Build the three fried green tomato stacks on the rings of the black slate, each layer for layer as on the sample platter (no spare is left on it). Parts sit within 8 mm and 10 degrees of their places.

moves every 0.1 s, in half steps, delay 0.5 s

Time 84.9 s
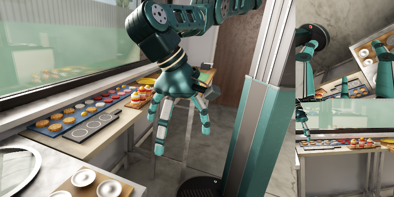C520 R519555347500600500401500490148t500416653i573542653m427542653e544483394

hold
R500502497500506500500t500506500i495497500m505497500
R500508494500512500500t500512500i490494500m510494500
R501512490500522500500i490494500m510494500e505518507
R504516487500530500500t500509500i491495500m509495500e506536508
R505518486500536500500t500506500i491495500m509495500
R505518486500538500500t500505500i491495500m509495500
R505516488500538500500t500505500i491495500m509495500
R507516490500536497500t500507500i491495500m509495500
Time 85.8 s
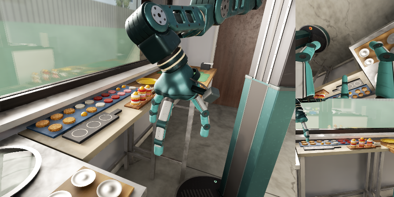C520 R519556346500600500400500498131t500426653i564537653m436537653e544484394

R508514494500536497500t500508500i490495500m510495500
R508512497500538500500t500508500i490494500m510494500
R511512499501538501500t500508500i490494500m510494500
R514510499499536501500t500508500i490494500m510494500
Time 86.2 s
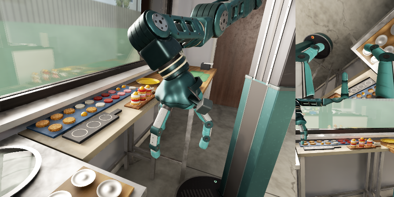C520 R520560343500600501403500524111t500433653i554531653m446531653e546494396

R516510503499536501500t500508500i496497500m504497500
R516510506499536501500t500508500i496497500m504497500
R519508506500538500500t500511500
R519506506500538500500t500503500i494496499m506496499
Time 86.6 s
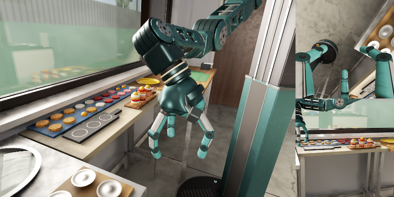C520 R522562342501600501413500549088t500443653i543525653m457525653e550504400

R517508505499536501500t500510498i484491496m515491496
R516508503499536501500t500503500i500500499m500500499
R517508502499536499500t500503500i504502501m496502501
R517510502499538499500i508505502
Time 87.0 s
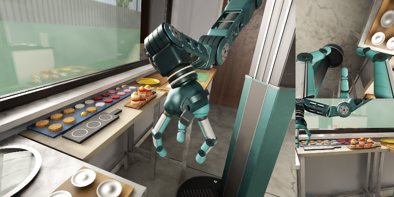C520 R525564343500600500428500570072t500453653i537521653m463521653e555515405

R516510501500538500500m496502501
R513510501501536501500
R513510501501536501500
R513512501500536500500
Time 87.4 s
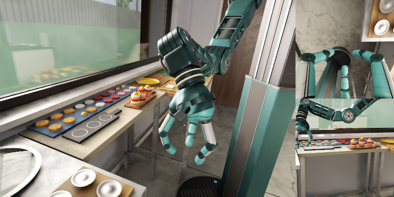C520 R529566344500600500449500586059t500459652i532518652m468518652e560522409

R514512502500538500500
R514512502500538500500
R516510503501536501500
R516508503501536501500
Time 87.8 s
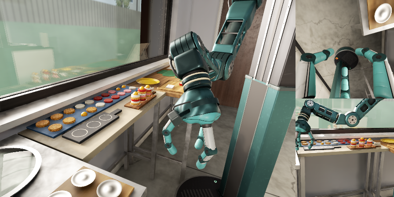C520 R532568344500600500473500596065t500459653i535520653m464521653e565527412

R514508505500532500500
R513506504499526499500
R507502501499516501500
R503500500499508501500
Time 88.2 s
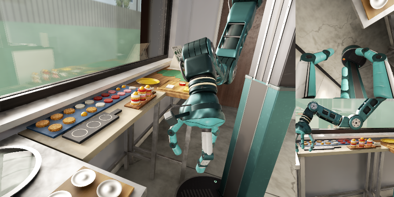C520 R535570344500600500499500600065t500459653i535520653m464521653e570531414

R500500500500502500500
hold
hold
R500500500 B503500497
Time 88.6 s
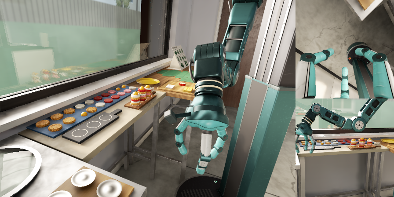C520 R537571345500600500518500598065t500459653i535520653m464521653e574533416

B511500489
B523500477
R493502502 B535499465
B545498454
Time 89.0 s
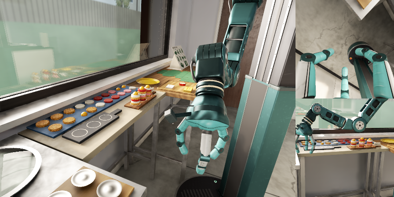C520 R537571345500600500519500598065t500459653i535520653m464521653e574533416

B554497445
B561497439
R497500503 B566496435
B569496431
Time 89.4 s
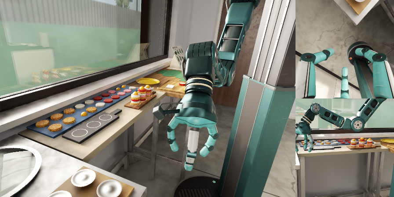C520 R524571348499600500524500597065t500459653i535520653m464521653e564533417

B570495429
B570495431
B567496434
B562496440
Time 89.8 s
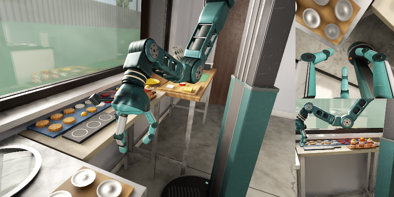C520 R482571366500600500540500591065t500459653i535520653m464521653e533534427

B555497445
B547497454
R505496497 B537498465
B526499475
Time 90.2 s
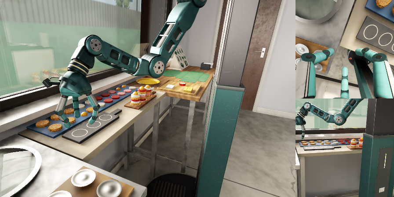C520 R437572395500600500558500582065t500459653i535520653m464521653e500533445

B514499488
R507498495
hold
hold
